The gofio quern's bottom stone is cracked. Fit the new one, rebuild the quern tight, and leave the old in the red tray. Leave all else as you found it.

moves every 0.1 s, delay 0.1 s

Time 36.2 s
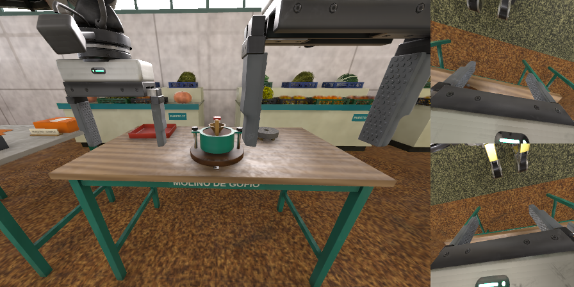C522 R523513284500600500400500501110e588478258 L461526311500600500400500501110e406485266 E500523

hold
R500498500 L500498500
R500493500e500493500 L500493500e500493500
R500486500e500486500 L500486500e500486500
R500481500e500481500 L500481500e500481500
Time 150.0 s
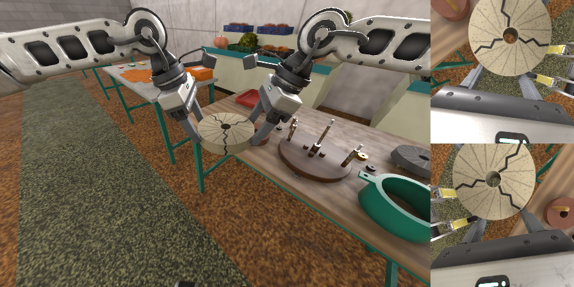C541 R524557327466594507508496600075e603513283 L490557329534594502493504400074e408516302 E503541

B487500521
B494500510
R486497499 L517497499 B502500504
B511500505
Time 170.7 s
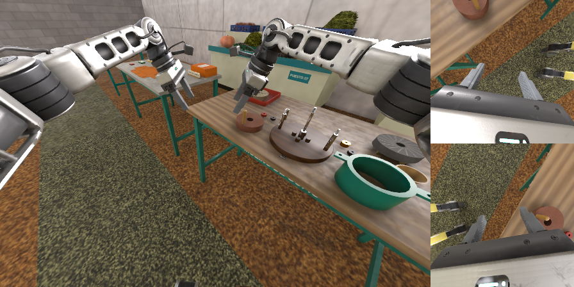C541 R519559370462591513512491599074e574518299 L477559375540591504488509401074e426522308 E503541

B500500497
B507500491
B513500482
B518499472
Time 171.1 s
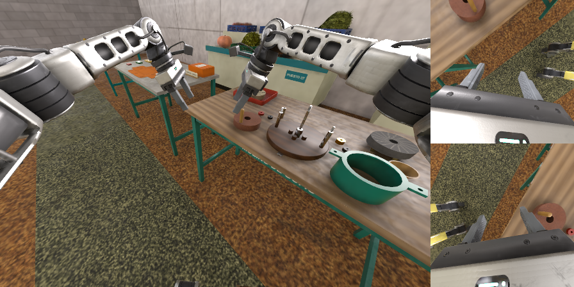C541 R518559370462592513512491599074e573518300 L476559375540591504488509401074e426522308 E503541

R501500501 L501500501 B524499464
R502500501 B529499456
L501501501 B534498448
R501501500 B539498441
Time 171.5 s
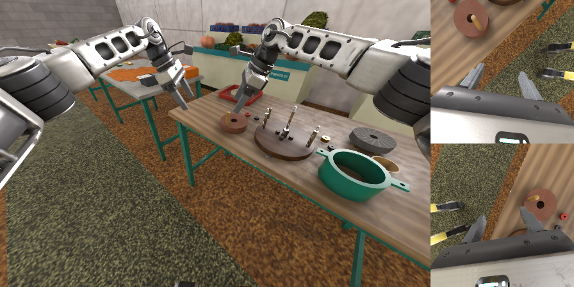C541 R519559370462592513512491599074e573518300 L477559375540591504488509401074e426522308 E503541

L502500500 B543498435
B547497430
B549496426
R501500500 B551496423
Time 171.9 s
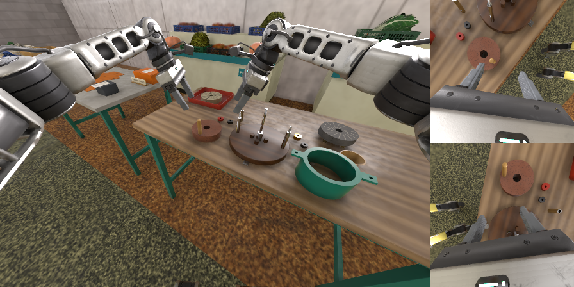C541 R519559370462592513512491599074e574518300 L477559375540591504488509401074e427522308 E504541

R501500500 L501500500 B553496420
B554496419
B554496419
B553496420
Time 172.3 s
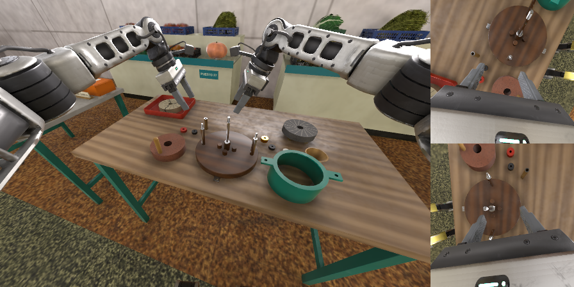C541 R519559370462592513512491599074e574518300 L477559375540591503488509401074e427522308 E504541

B552496421
B550496424
B547497429
B544498434
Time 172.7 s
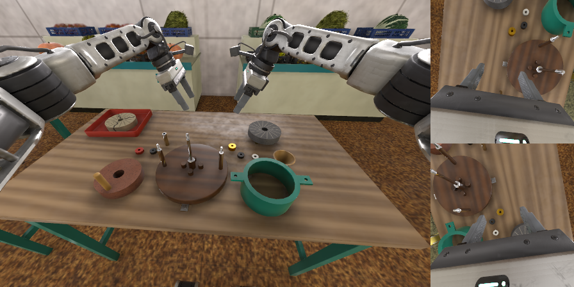C541 R519559370462591513512491599074e574518300 L477559375540591503488509401074e427522308 E503541

B540498440
B535498446
B530498453
R499499499 L499499499 B526499461
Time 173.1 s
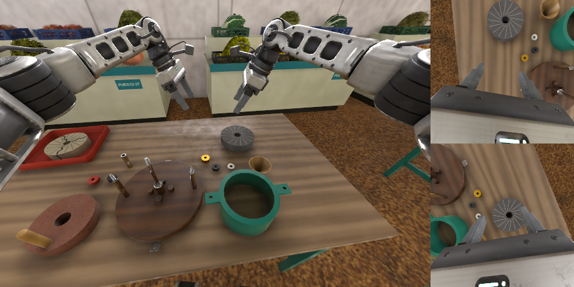C541 R519559370462591513512491599074e574518300 L477559375540592503488509401074e426522308 E503541

B520500470
L498500500 B514500479
R499499499 B508500488
R499499499 L499499499500499500500
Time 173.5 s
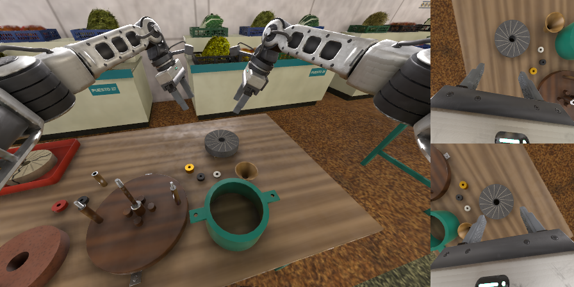C541 R519559370462591513512491599074e573518300 L477559375540592503488509401074e426522308 E503541

hold
hold
hold
hold
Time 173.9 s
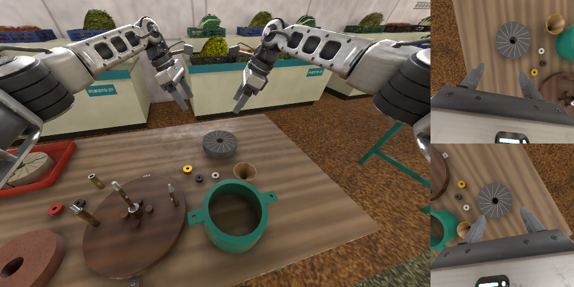C541 R518559370462592513512491599074e573518300 L476559375540592504489509401074e426522308 E503541

R502507498 L502507499
R504515496 L504515497
R507525494500501500500 L507525495500501500500
R510533493 L510533493
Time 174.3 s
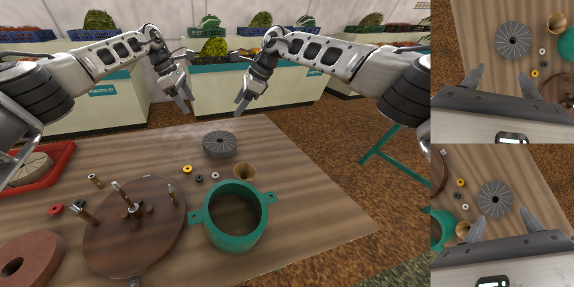C541 R519563369462592513512491599074e575519300 L478563374540592504488509401074e425523308 E503541

R512541491500501500500 L512541492500501500500
R513544490500501500500 L513544492500501500500
R511542491500501500500 L510542493500501500500
R508536493 L507536494500501500500
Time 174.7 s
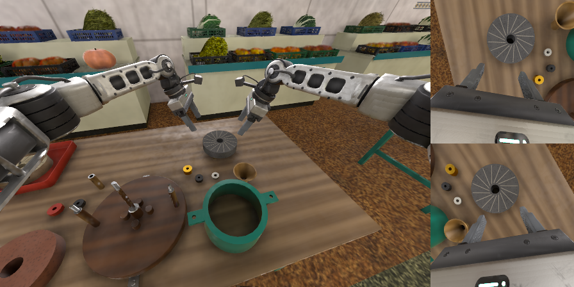C541 R525581365462592514514491599074e584527297 L483581371540592503487509401074e423532308 E503541

R504526496 L504526497
R501517499 L502517499
R500508500 L500508500
R499503500 L500503500
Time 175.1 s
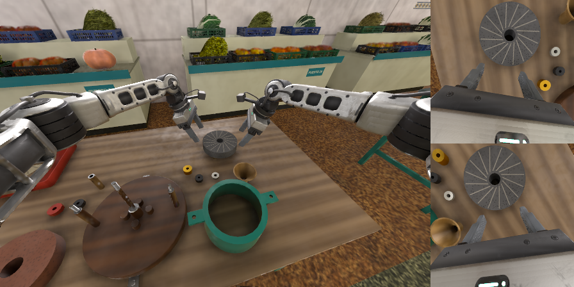C541 R526591364462592514514491599074e587533296 L484591370540592503486509401074e423538308 E503541

hold
R500500500 L500500500
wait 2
R500507500 L501506500
R501514500 L501514501
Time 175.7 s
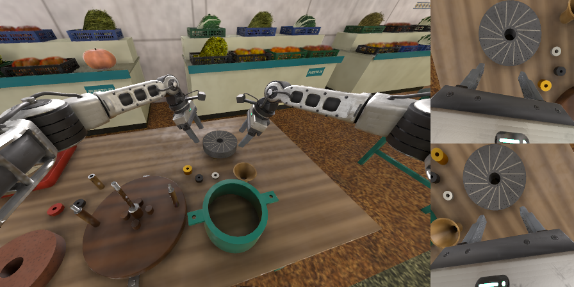C541 R526592364462592514514491599074e587533297 L484592370540592503486509401074e423538308 E503541

R501520500499501500500 L501520500
R500521500 L501521500
R497516500500500500500 L503516499
R494509501 L505509499
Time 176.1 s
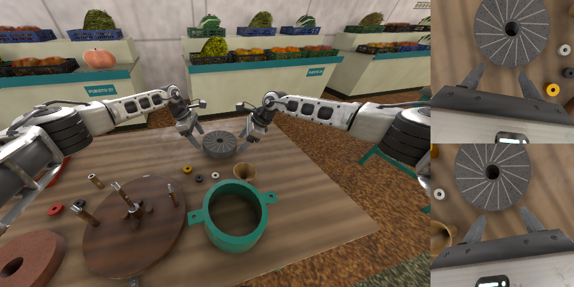C541 R526600364462592514515491599074e586537297 L485600370540592503486509401074e424542308 E503541

R492503501 L508504499
R490501501 L510502499
R490500501 L511500498
R490500501 L510500498
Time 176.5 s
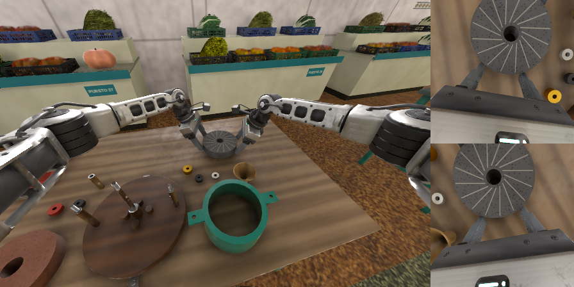C541 R522602364462592514514491599074e583538298 L488602369540592503486509401074e426543308 E503541

R488500501 L511499498
R485500501 L515500498
R484500501 L516500497
hold
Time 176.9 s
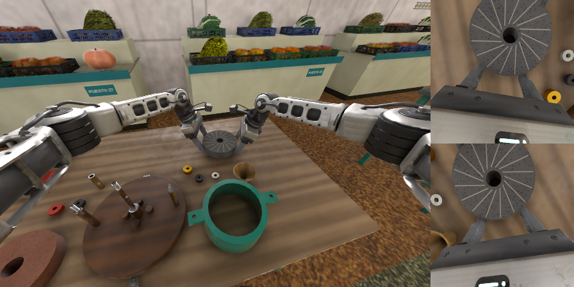C541 R522602365465593513515491599074e581538299 L489602370537593503486509401074e428542309 E503541

hold
R485491499 L516491496
R485482497 L516482494
R485469489 L516470485
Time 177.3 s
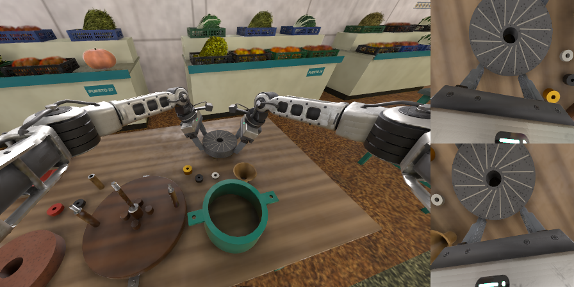C541 R522600364466593513514492599074e581537298 L489600369536593503486509401074e428542308 E503541

R485462479501498504500 L516463475500500495500
R485459471 L517459466500499495500
R485458465501497505500e522475488 L517457460499499495500
R485457462 L517457457499499495500
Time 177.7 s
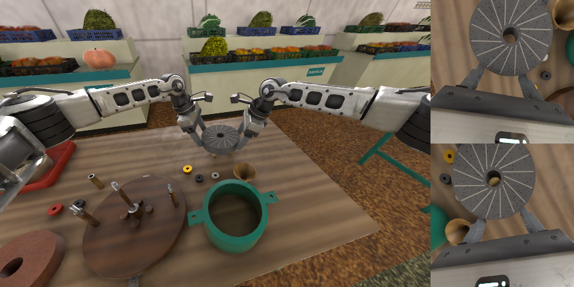C541 R522587355467593512513491599074e588530296 L489587359536593504488509401075e419535306 E503541

R485457462501497505500 L517458456500499495497e481478491
R485458462501497506500 L517458457500498495509
R485458462501497506500 L517458457
R485460463 L516460459499499494500
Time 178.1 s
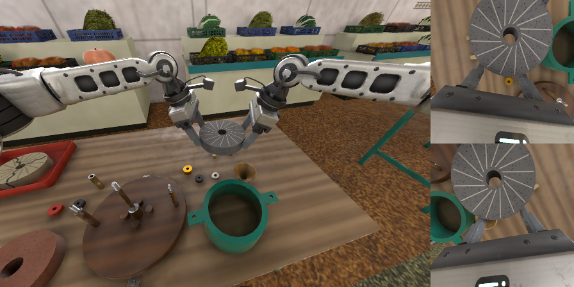C541 R523571339466593512510491599074e597520289 L489571343535594505491509401074e409526302 E503541

R484463466501498506500 L516464462499499493500
R484471475501498506500 L516472471
R484480483501498506500 L516480480499499494500
R484488491 L516488489500500494490
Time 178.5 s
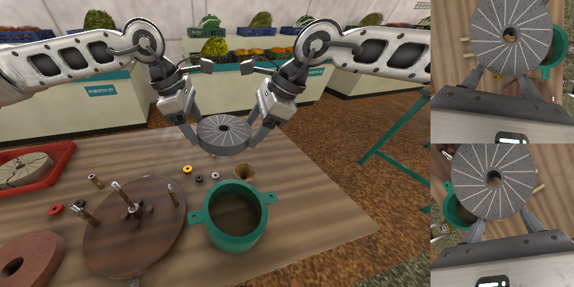C541 R523559328466594511508491599074e602514284 L489559330535594506493509401074e405520299 E503541

hold
R484495498501499506500
R484496499
hold
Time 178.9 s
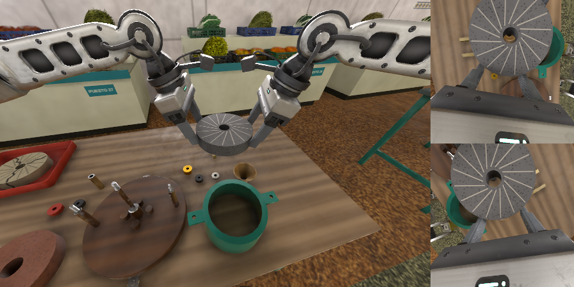C541 R523558326467594510507492599074e603513283 L489557329535594506493509401074e404519298 E503541

hold
hold
B496500498
B486500492
B472500484
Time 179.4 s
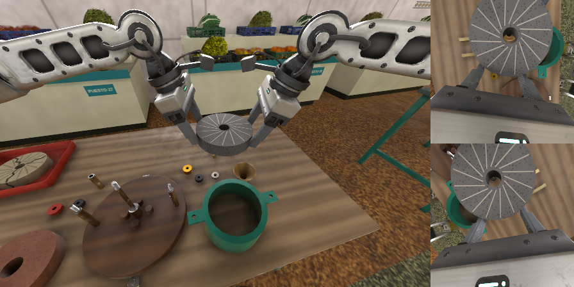C541 R523558326466594510507492599074e602513283 L489558328535594505493508401074e404519298 E503541

B458501476
R485494496 B448502470
L516495495 B443502466
B442502466
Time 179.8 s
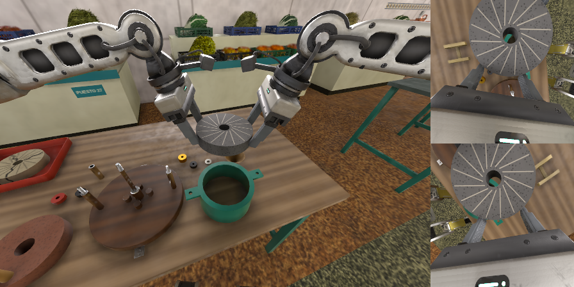C541 R523558326466594510507492599074e602513288 L489557329535594506493509401074e404519300 E503541

B444501468
B451501472
R484496499 B463501478
B477501485
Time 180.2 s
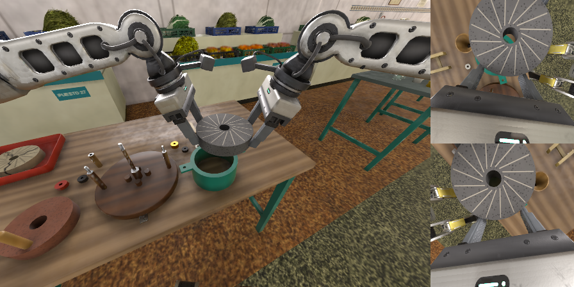C541 R523557326466594510507492599074e602513287 L489557329535594506493509401074e404519300 E503541

R483497501 B490500495
L515497499 B494500509
B489500525
R482495498 L514496496 B479499541
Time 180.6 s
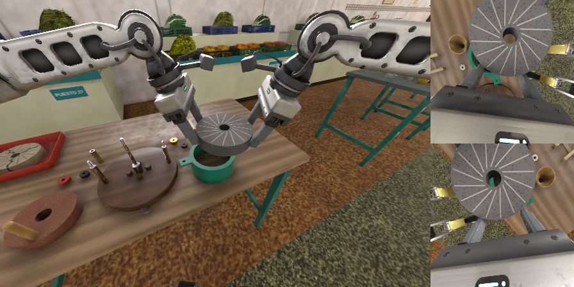C541 R523558326466594510507492599074e603513282 L489557328534594506493508401074e405519299 E503541

B471498555
L514495495 B466498563
L515496496500500494500 B465498566
L515496497 B466498564
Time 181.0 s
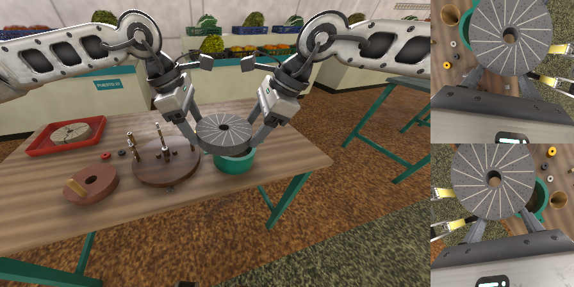C541 R523558326467594510507492599074e604513282 L489557328535594506493508401074e406519302 E503541

R484496499 B470499556
B477499544
B485499529
R486496500 B495500513
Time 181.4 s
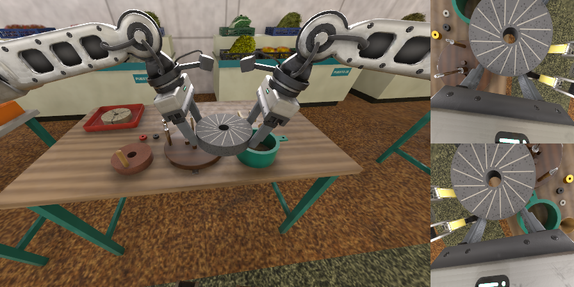C541 R523558326467594510507492599074e603513283 L489557329535594506493508401074e405519300 E504541

L518496498 B508500507
B523500513
B537501525
L514498499 B548502534
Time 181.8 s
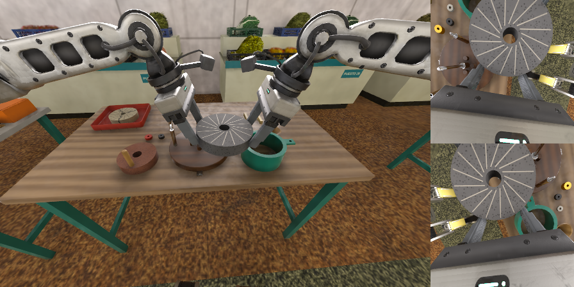C541 R523557326466594510507492599074e603513281 L489557329534594506493509401074e405519297 E503541

B555502540
B557502542
R484496499 B555502540
B549502535
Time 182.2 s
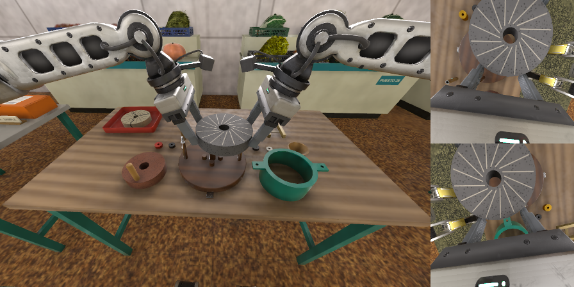C541 R523558326466594510507492599074e603513278 L489557328535594505493508401074e405519296 E503541

B540501528
B526501519
R485495497 L517495496 B511500509
hold
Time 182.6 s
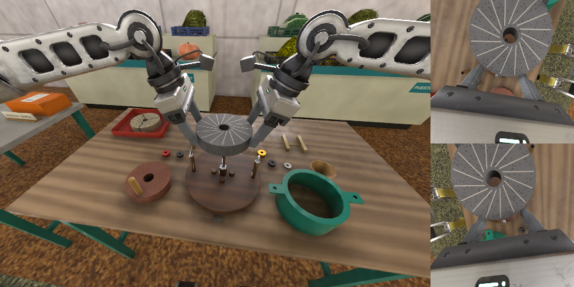C541 R523558326466594509507492599074e603513282 L489558328535594505493508401074e405519297 E503541

hold
hold
hold
L515496497
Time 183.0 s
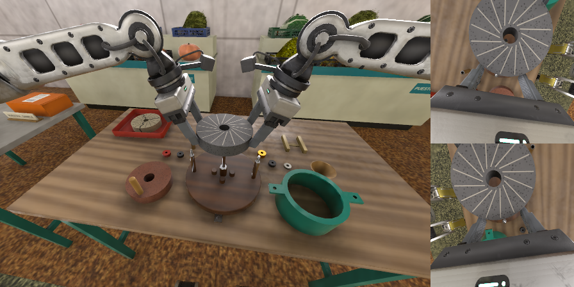C541 R523558326467594510507492599074e603513283 L489557328534594505493508401074e405519298 E503541

hold
hold
R486500502 L518500501
R488506505 L519506504
R487517504 L519518502
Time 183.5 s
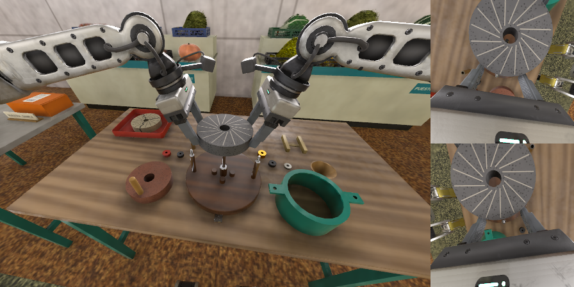C541 R523559327467594510507492599074e603513283 L490559329534594506493508401074e405519299 E503541

R485528501 L517528499
R484535499 L516535497
R484537498 L516538497
R484538498 L516538497
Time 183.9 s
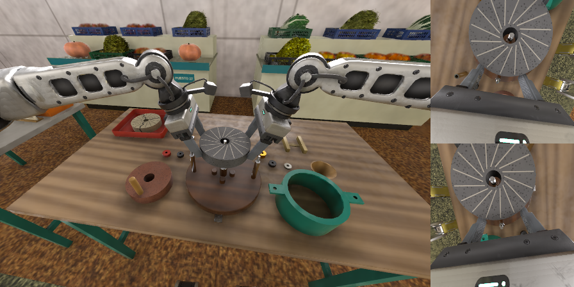C541 R524573328467594510507492599074e603519284 L490573330534594506493508401074e405525299 E503541

R484535498 L515535497
R484526498 L516527497
R484517499 L516517497
R484510499e497505503 L515511497
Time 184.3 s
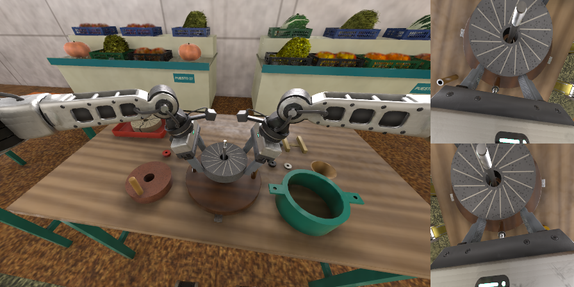C541 R524588328466594510507492599074e604527285 L490588330535594505493508401074e405532299 E503541

R484507499 L516508497
R484502499
hold
L516495497
